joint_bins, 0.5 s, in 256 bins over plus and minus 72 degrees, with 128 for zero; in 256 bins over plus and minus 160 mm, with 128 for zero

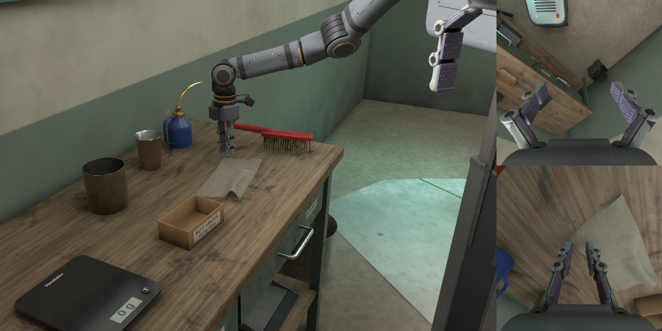R joints 10 40 57 41 -75 -39, 421 -539 44, 0 0 -100, -30 95 0, 24. L joints -3 132 120 126 -67 24, 402 336 456, 0 0 -100, 0 100 0, 106. Torso joints 873. Camera 742 658 599, -28 -85 -44, -95 31 0

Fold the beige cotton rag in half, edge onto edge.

123 109 157 108 113 110 34 128 128 128 128 128 128 255 128
